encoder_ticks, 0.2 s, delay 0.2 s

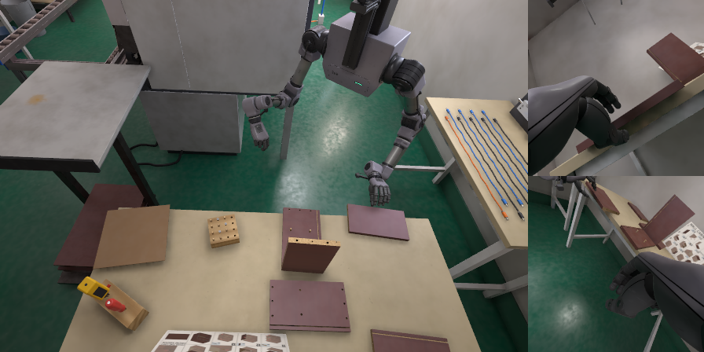R joints 2 12 119 47 -99 -50, 410 -218 839, 0 0 -100, 37 93 0, 17, tips 16 31 125, 22 62 125, 5 63 125, -11 40 66, -27 38 59. L joints -36 16 82 -128 -60 156, 290 394 777, 75 47 -46, -39 -24 -89, 42, tips 15 -18 124, 23 -75 125, 5 -75 125, -13 -76 122, -34 -76 109. Torso joints 445. Base. Camera 1175 399 1855, -48 -38 -79, -65 76 3
2070,2188,3404,2578,923,1479,17,16,31,125,22,62,125,5,63,125,-11,40,66,-27,38,59,1633,2235,2981,590,1365,3827,42,15,-18,124,23,-75,125,5,-75,125,-13,-76,122,-34,-76,109,445,0,0,2048

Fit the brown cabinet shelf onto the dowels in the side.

2070,2188,3404,2578,923,1479,17,15,30,125,22,62,125,5,63,125,-11,40,66,-27,38,59,1691,2255,2935,609,1385,3829,42,15,-18,125,23,-75,125,5,-75,125,-13,-75,121,-34,-75,109,445,0,0,2048
